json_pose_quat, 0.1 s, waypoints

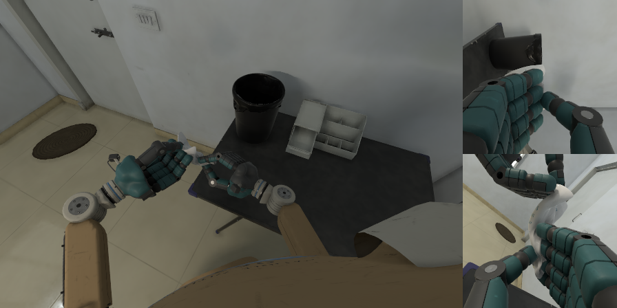R 477 -93 901, 79 61 1, 44 -58 69, 0, tips 0 -17 181, 43 5 184, 14 5 184, -14 4 184, -43 4 184. L 488 3 994, 41 -91 -3, 1 -3 100, 0, tips 0 14 180, 43 -5 184, 14 -5 184, -14 -5 184, -43 -5 184. Camera 85 -26 1488, 55 -21 -81, -35 -94 0
{"right": {"position": [0.477, -0.093, 0.901], "rotation": [0.036, 0.535, 0.458, 0.709], "gripper": 0.000, "thumb": [0.000, -0.017, 0.181], "index": [0.043, 0.005, 0.184], "middle": [0.014, 0.005, 0.184], "ring": [-0.014, 0.004, 0.184], "little": [-0.043, 0.004, 0.184]}, "left": {"position": [0.488, 0.003, 0.994], "rotation": [0.681, 0.702, 0.147, 0.146], "gripper": 0.000, "thumb": [0.000, 0.014, 0.180], "index": [0.043, -0.005, 0.184], "middle": [0.014, -0.005, 0.184], "ring": [-0.014, -0.005, 0.184], "little": [-0.043, -0.005, 0.184]}}

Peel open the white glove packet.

{"right": {"position": [0.476, -0.100, 0.892], "rotation": [0.036, 0.535, 0.459, 0.708], "gripper": 0.001, "thumb": [0.000, 0.011, 0.166], "index": [0.043, -0.008, 0.178], "middle": [0.014, -0.008, 0.178], "ring": [-0.014, -0.008, 0.178], "little": [-0.043, -0.008, 0.178]}, "left": {"thumb": [0.000, -0.014, 0.166], "index": [0.043, 0.007, 0.178], "middle": [0.014, 0.007, 0.178], "ring": [-0.014, 0.008, 0.178], "little": [-0.043, 0.007, 0.178]}}
